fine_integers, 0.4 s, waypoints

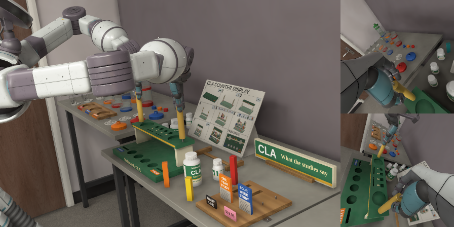R 703 -97 281, 2 1 -100, 25 97 2, 14, tips 22 41 153, 34 77 154, 9 74 154. L 606 262 270, 0 0 -100, -12 -99 0, 37, tips 22 -29 153, 34 -87 155, 9 -87 154. Base. Camera 269 -1640 744, 24 93 -29, 96 -28 -10
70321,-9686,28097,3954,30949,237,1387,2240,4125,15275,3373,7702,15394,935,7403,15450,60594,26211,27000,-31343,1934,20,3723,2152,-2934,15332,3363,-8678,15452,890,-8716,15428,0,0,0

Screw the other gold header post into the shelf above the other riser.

70252,-9708,27439,3945,30951,228,0,2415,6796,14280,3155,6470,14983,817,5926,14758,60598,26239,26996,-31343,1934,18,3765,2159,-2902,15338,3366,-8697,15456,890,-8734,15434,-10,13,0
